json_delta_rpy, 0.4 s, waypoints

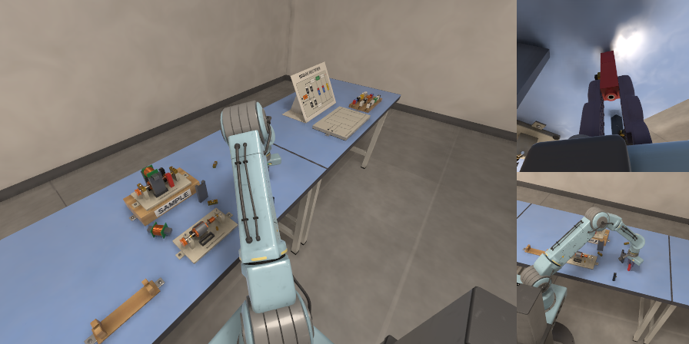R 466 -437 825, 0 -1 -100, -54 -84 1, 15. Base. Camera -4 121 1457, 50 -57 -65, -75 -66 0

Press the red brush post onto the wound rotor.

{"arm": {"position": {"x": -2.4, "y": 26.4, "z": 91.5}, "rotation": {"roll": 0.2, "pitch": 0.2, "yaw": -9.4}, "grip": 0.00}, "base": {"forward": 0.0, "left": 0.1, "turn_left": 0.0}}
